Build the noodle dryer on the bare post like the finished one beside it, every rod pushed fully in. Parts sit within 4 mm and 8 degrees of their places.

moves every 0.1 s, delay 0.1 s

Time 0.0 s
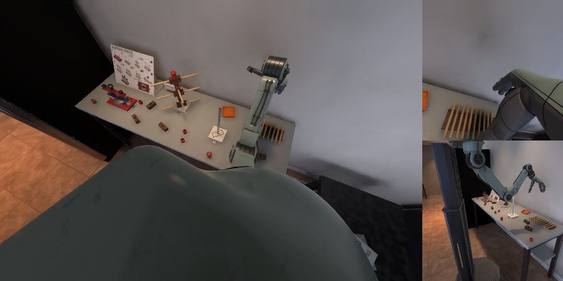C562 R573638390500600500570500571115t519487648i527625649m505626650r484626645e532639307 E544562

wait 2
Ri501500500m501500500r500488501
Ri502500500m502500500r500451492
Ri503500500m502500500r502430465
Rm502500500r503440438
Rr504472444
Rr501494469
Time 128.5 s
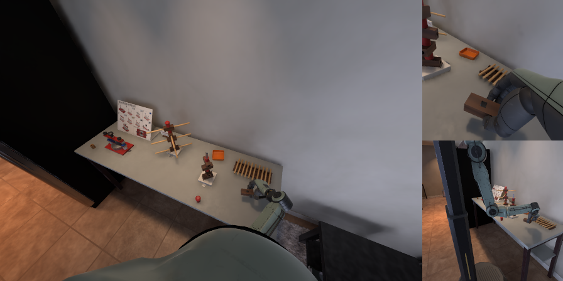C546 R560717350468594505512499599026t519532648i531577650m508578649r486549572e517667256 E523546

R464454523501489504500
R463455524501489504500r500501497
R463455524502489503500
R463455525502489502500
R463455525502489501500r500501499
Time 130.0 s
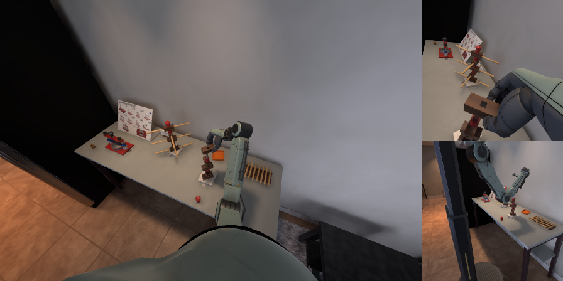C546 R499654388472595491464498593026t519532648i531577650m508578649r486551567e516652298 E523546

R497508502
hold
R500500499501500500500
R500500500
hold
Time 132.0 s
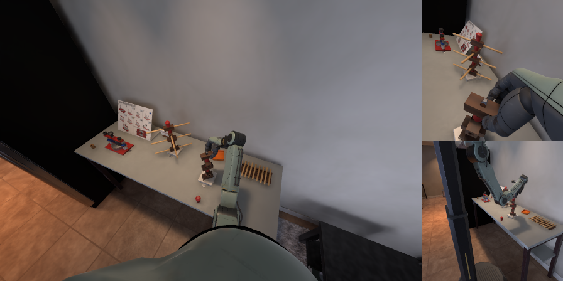C546 R498672389472595490467500594028t520532649i531578650m508579650r486551567e513656292 E523546

Rt500499500m500501500
Ri500501500
Rt500497500i500503500m500503500
Rt500494500i500509500m500506500r500499503
Ri500507500m500506500r500497507
Rt500498500r500497508
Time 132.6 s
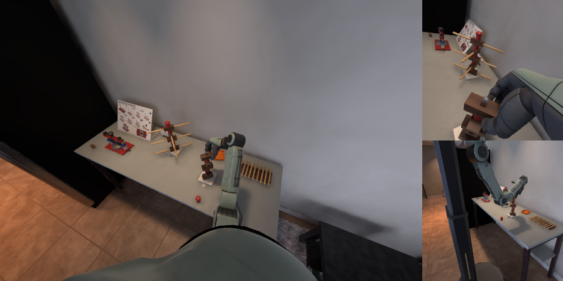C546 R498673389472595490467500594039t519526649i531585651m508584650r486551569e513656291 E523546

R502499500t500501500i500499499m500501500r500498508
R509493503t500498500i500502499m500503500r500500505
R517487507501501501500i500503500r500500504
R523487509505502503500
R525492507509504504500r500500501
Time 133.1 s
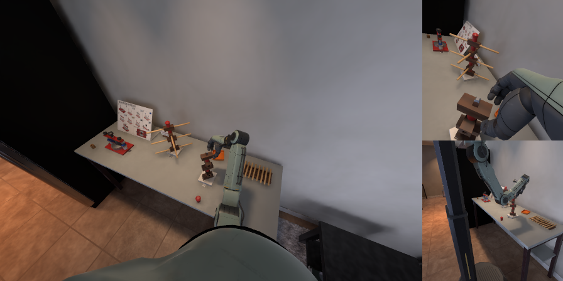C546 R503669391471595492468498595046t519523649i531589650m508589650r486548579e515655293 E523546

R523503498509505504500
R520515488508504504500
R517529477505502503500
R514538467502500502500
R509542462499498502500
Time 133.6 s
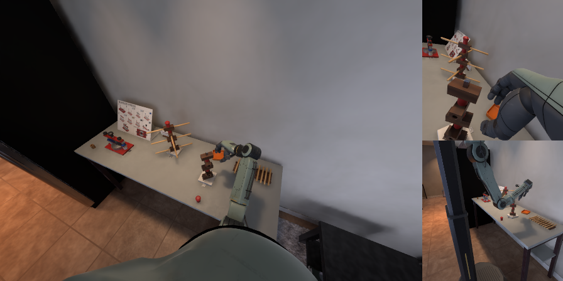C546 R515679383464593507474483595047t519523649i531590650m508589650r486548579e517662277 E523546

R504543460497496501500
R497542459495494500500
R490541460495492500500
R481540464495488499500
R474539468494484498500
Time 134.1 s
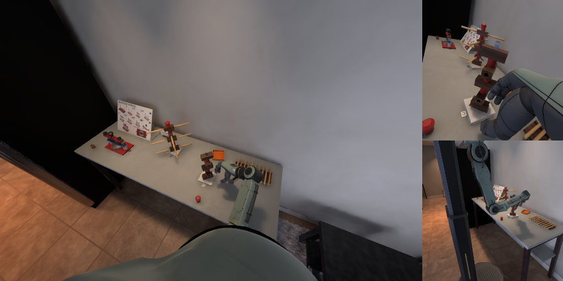C546 R512700363463593497464488593047t519523649i531590650m508589650r486548579e513666264 E523546

R466535475495481497500
R462532482496479496500
R462528487496480496500
R466525490497484496500
R477520493499491498500
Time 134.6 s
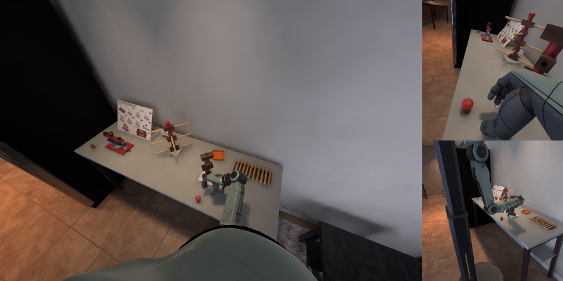C546 R493719351474594477433499574047t519523649i531590650m508589650r486548579e509667262 E523546

R488515495500497500500
R496508497
hold
R500500501500500500500
R500500500
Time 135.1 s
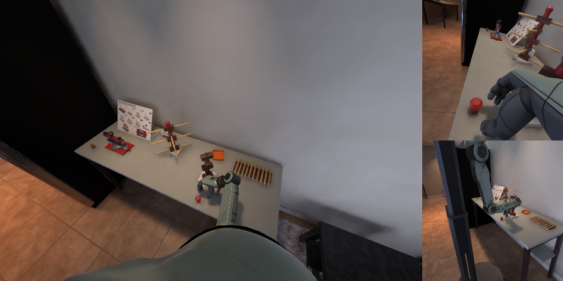C546 R488724349476594476429500570047t519523649i531590650m508589650r486548579e507667262 E523546

R499501500
R492508498
R485516496
R482522493
R482522492t500503500i500497500m500498500
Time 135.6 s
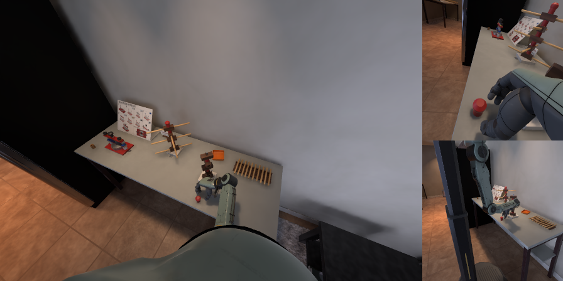C546 R484729348476594475429501570047t519523649i531590650m508589650r486548579e507667261 E523546

R486519492t500506500i500494500m500495500
R491515492i500494500
R495508495t500505500i500494500m500495500
R499502498t500504500i500494500m500495500
Rt500504500i500494500
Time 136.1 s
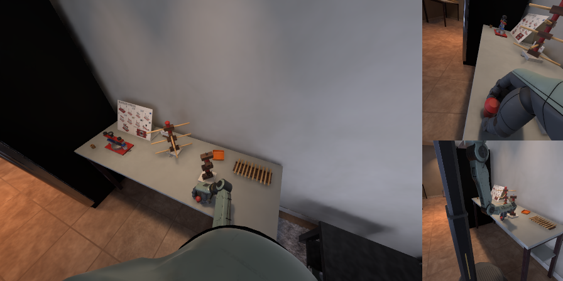C546 R478737345476594476429500570034t519529649i531582650m508583650r486548579e505668258 E523546

Rt500505500i500494500m500495501
Rt500505500i499494500m500495500
Rt500505500i499494500m500495500
R500501500t500500499i500498500m500494500
Rt500503499i500497499m499499500
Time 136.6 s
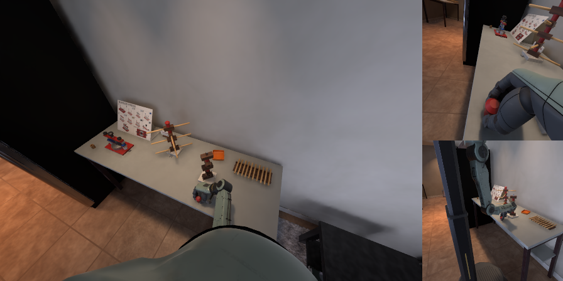C546 R478737345476594476429500570023t520534649i531575651m509577650r486548579e505668257 E523546

Rt501509498i499495498m499497499r500501498
Rt501515497i499493498m499496498r500500496
Rt501516496i499493498m500494498
Ri499492498r500500497
R501498500r500500497
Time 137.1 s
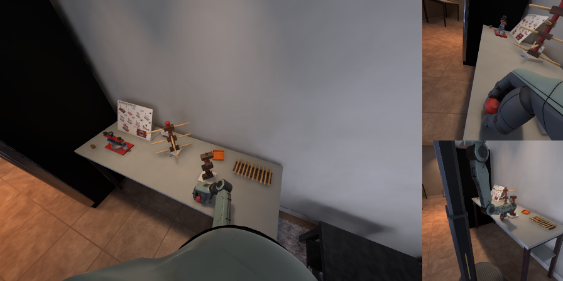C546 R478737345476594476429500570020t520536649i531574650m508577650r486548575e505668257 E523546

R503487503500500500500r500500497
R506472507502500501500t501512497i499493498r500501497
R508455508504501501500t501510498i499494498m500495498r500501497
R508443507505502501500r500501497
R508438506506502501500t501512497i498493498m499494498r500501497
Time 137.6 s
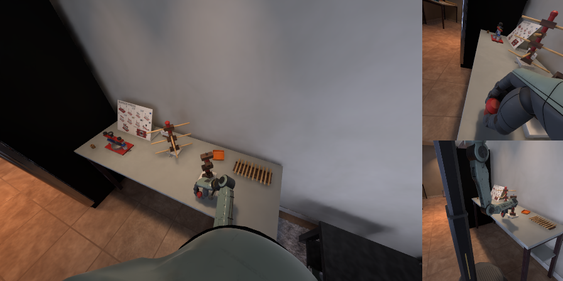C546 R481722347475595480430497571020t519536649i531573650m508577650r486549571e505668256 E523546

R508436505506503501500t501514496i498493498r500501497
R508436508505504501500t501515496i498492498r500501498
R508437512505505501500m500494498r500502499
R509439519504507500500
R510441526502508500500
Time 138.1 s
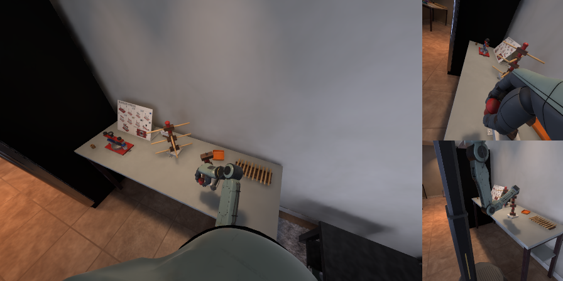C546 R486684355473596494437487577020t519536649i531573651m508576650r486552568e507668261 E523546

R511445532501509501500
R511449537500510502500
R510453542497511502500t501512497i499493498
R510460545494512502500t501510497m500495498
R508474542491511501500
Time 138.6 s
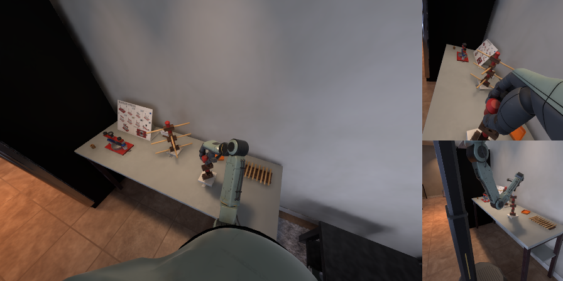C546 R491659373470595497452488587020t519536649i531573651m508576650r486552568e511661281 E523546

R505488536489509501500t501511497
R503501523492507500500t501513497
R502509510496504500500t501514497m500494498
R500508502t501515496i499492497
Rt501512497i499493497m500495498
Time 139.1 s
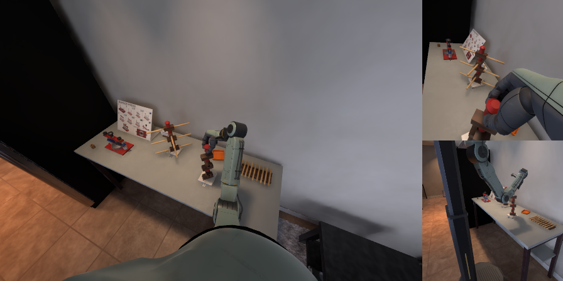C546 R493656386468594487464501593020t519536649i531573651m508576650r486552568e514652298 E523546

R500500500t501510498i499494498
Rm500496498
R500501500500500499500
R499502500501500497500t501511497
R498503500502500495500
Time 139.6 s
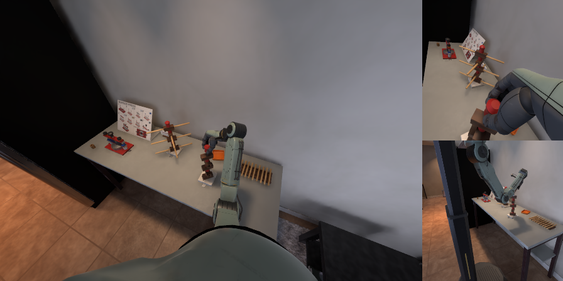C546 R493657386469594488464500593020t519535649i531573650m508577649r486552568e514653297 E523546

R498504499502500493500
R498504499502500494500
R498504500501500496500
R500505500
R501506500
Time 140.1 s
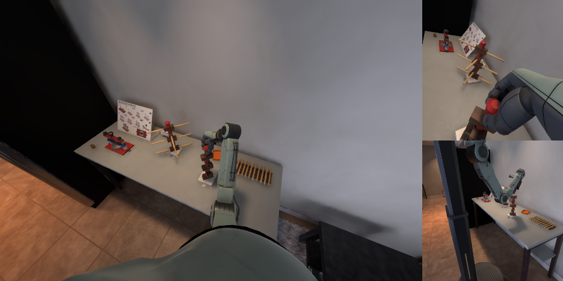C546 R493659386478597490464501593020t519536649i531573650m508577649r486552568e511654296 E523546

R501507500
R500509500
R500510500
R500507500
hold
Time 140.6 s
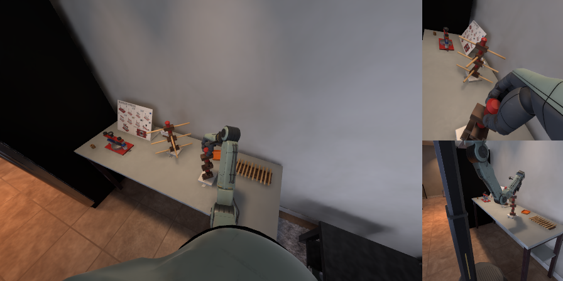C546 R493664387478597490464501593020t519536649i531573650m508577649r486552568e511655294 E523546

hold
hold
R500503499t501505499i499497499m500498499
R500506499t500499500i500499500m500499500
Ri500501500m500501500
R501501500
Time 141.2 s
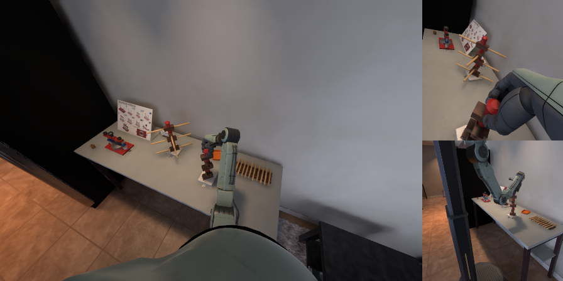C546 R493665386478597490464501593023t519534649i531574651m508577650r486552568e510656293 E523546

Rt500500499i500501500m500501500
Rt500499500i500502500m500502500
Rt500495500i500506500m500505500r500500501
Rt500492500i500511499m500509500r500498505
Rt500491500i500511499m500509500r500499506
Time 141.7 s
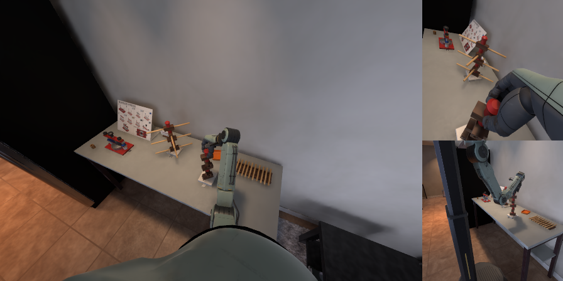C546 R493665386478597490464501593030t519531649i531579650m508581650r486552568e510656293 E523546

Rt500495500r500499506
Rm500501500r500499506
R500499500r500498505
R503492501t501500500r500498504
R508484503499501500500
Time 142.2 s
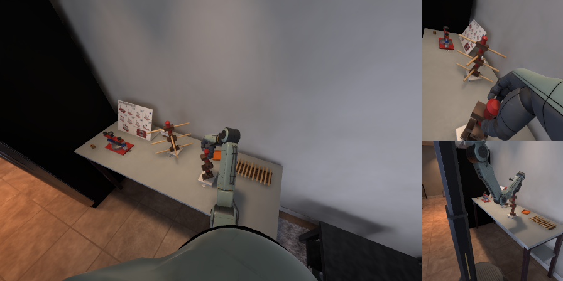C546 R493665386478597490464501593044t519525649i531588650m508588650r486549578e510656293 E523546

R513484506498504500500
R516489509497507500500t500501500m500499500r500500501
R521495512496510500500t500505500i500496500m500495500
R526500515495514499500t500508500i500493500m500492500
R535505518493519499500t500511500i500490500m500490500
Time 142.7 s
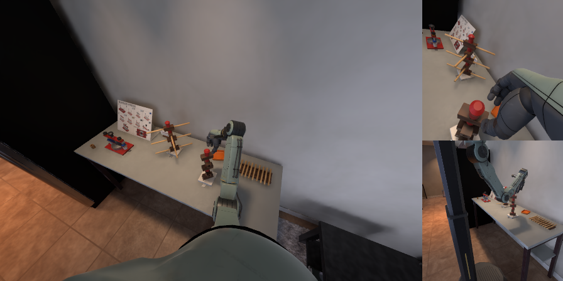C546 R502659391477597488476506597039t520527649i531586650m508585650r486548580e514651299 E523546

R542508521492524499500t500505500i500490500m500495500
R548511521492526498500t500503500i500496500m500495500
R549512519492527497500m500499500
R550513516493527497500t500503499i499500500m500498499r500500499
R550513513494527496500t499500500m500499500r500500499
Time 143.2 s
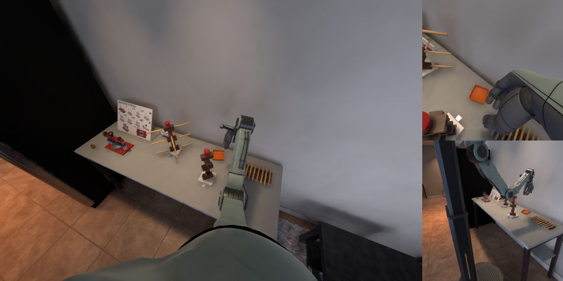C546 R529665402472595484527523593022t520535649i531577650m508576650r486548580e521644307 E523546

R551512509494527496500t500499500i500501500m500501500r501500500
R552512506494527495500t500504500i500499500m500498500r500500499
R552512503495527495500t500500501i500500501m500499500r500500501
R551512500495528495500t500501500i500501500m500499500
R551513496495528494500t500506498i500497499m500497499r500500499
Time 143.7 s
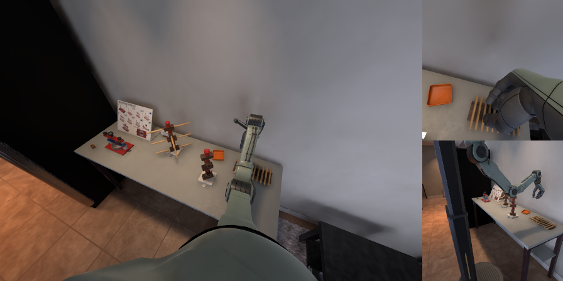C546 R554671405471595488567529568020t520537649i530577650m508575649r487548579e527639311 E523546

R550512493495527494500t500501500i500498500m500500501r499500500
R548512489496528494500r499500500
R546511486496529494500m500501501r500500501
R544512483496529494500
R543511482497528493500
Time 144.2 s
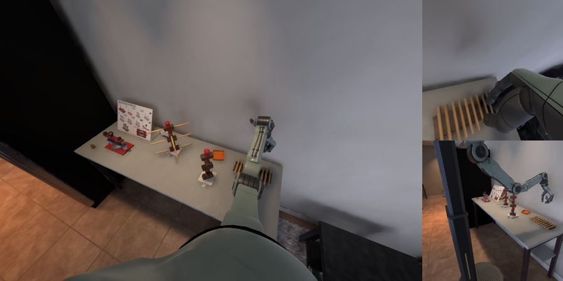C546 R584678399475597495596525515018t519538649i531575650m508575650r486548580e535631315 E523546

R541511481498528493500
R541510480499528493500
R538509482500526494500
R536507485501523495500
R528506490501515496500
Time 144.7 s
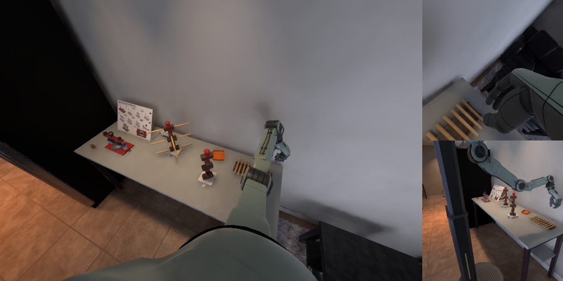C546 R604683390484599503594516470018t519538649i531575650m508574650r486548580e541626317 E523546

R520504494501508497500
R510501498
R503500500
hold
hold
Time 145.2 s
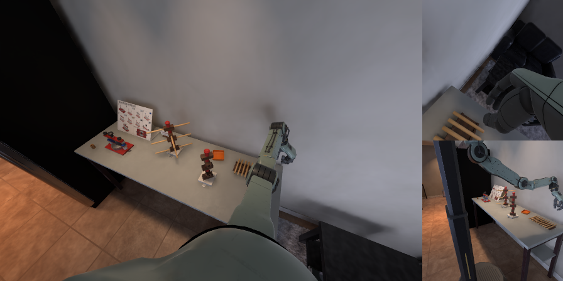C546 R611685388488599506591513460018t519538649i531575650m508574650r486548580e546621318 E523546

hold
R500503500
R500508500e500508500
R500514500e500516500
R500519500e500520500
R500523500e500519500
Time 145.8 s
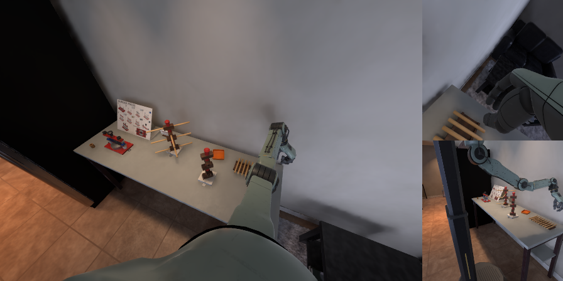C546 R611685388488599506591513460018t519538649i531575650m508574650r486548580e546621318 E523546

R500524500e500518500
R500521500e500518500
R500517500e500518500
R500518500e500518500
R500518500e500519500
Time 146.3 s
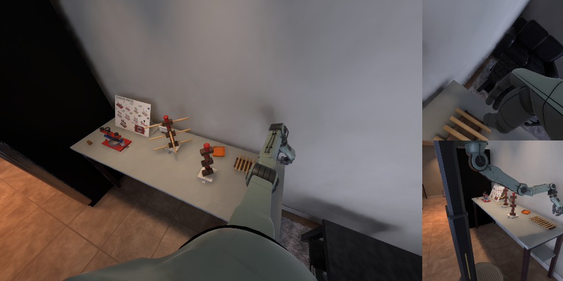C546 R611687388488599506591513460018t519538649i531575650m508574650r486548580e546621318 E523546

R500517500e500520500
R500518499e500520500
R500519499e500518500
R500518500e500517500
R500518500e500517501
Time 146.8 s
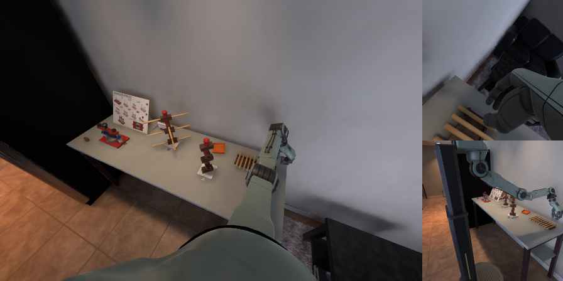C546 R611687388488599506591513460018t519538649i531575650m508574650r486548580e546621318 E523546

R500517500e500517501
R500516500e500518500
R500517500e500518500
R500517500e500518500
R500517500e500518500
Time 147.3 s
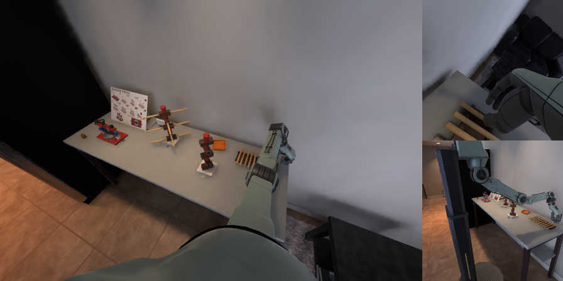C546 R611687388488599506591513460018t519538649i531575650m508574650r486548580e546621318 E523546

R500516500e500518500
R500512500e500518500
R500505500e500512500
hold
hold
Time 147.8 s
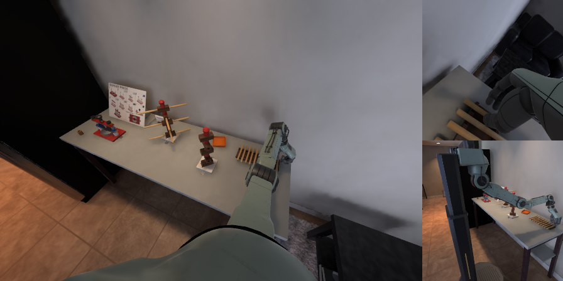C546 R611685388488599506591513460018t519538649i531575650m508574650r486548580e546621318 E523546

R500501499
hold
hold
R501508499
R501517497500500501500
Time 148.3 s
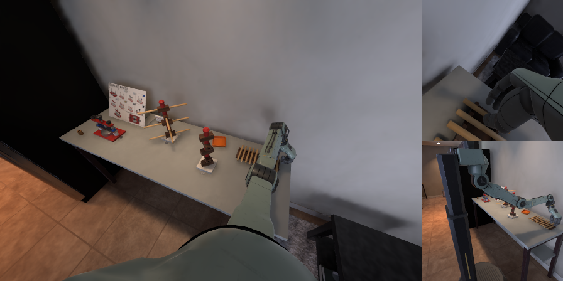C546 R611685388488599506591513460018t519538649i531575650m508574650r486548580e546621318 E523546

R502520496
R502517497t500502500i500499500m500498500
R501510499t500505500i500495500m500495500
Rt500503500i500494500m500494500
R500501500t500501500i500494500m500494500
